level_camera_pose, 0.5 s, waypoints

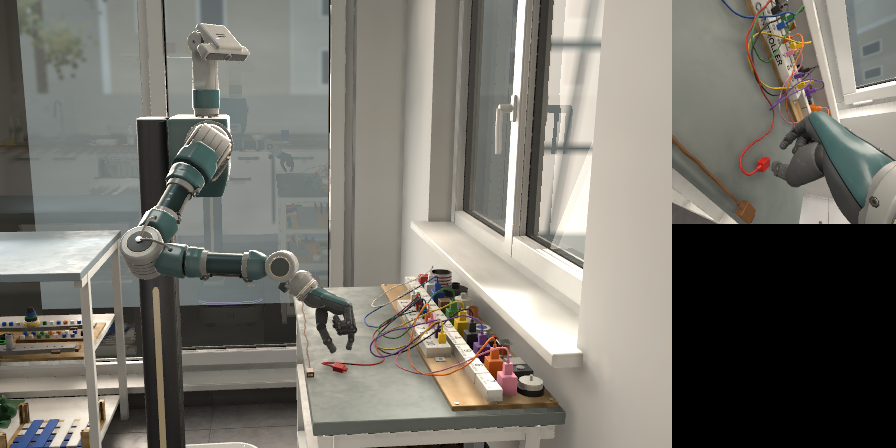R 14 579 1469, 19 88 -44, 96 -6 28, 11, tips 15 29 124, 15 65 125, 6 44 74, -10 40 66, -22 39 59. Base. Camera 1434, 0 20 98, 100 -1 0
R503645617519588456596494528011t500500500i500500500m500500500r500500500l500500500 B500500500

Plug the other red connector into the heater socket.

R500645616543588478565487575011i499500500l501500500
